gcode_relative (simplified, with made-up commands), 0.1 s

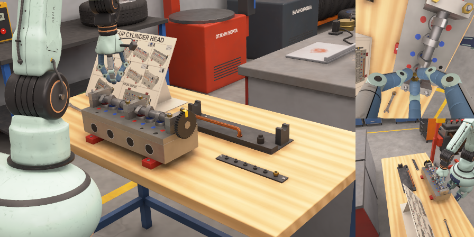R 368 89 195, 1 -1 -100, -89 45 -1, 9, tips 0 -12 146, 11 6 146, -11 7 146. Base. Camera -793 -885 655, 78 50 -38, 51 -86 -6

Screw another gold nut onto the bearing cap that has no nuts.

G91 G1 X-9.4 Y17.4 Z0.9 A-0.3 B0.3 C10.6 S0.0
